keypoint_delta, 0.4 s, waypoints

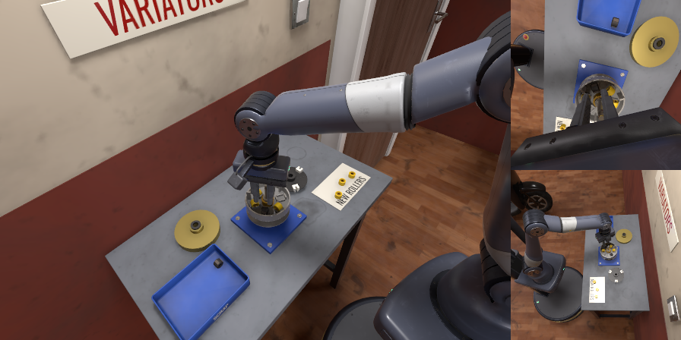R -12 491 397, -1 100 0, -97 -1 26, 22. Camera 631, -4 71 70, 100 6 0

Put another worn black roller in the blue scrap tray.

R497524502499500500499500500
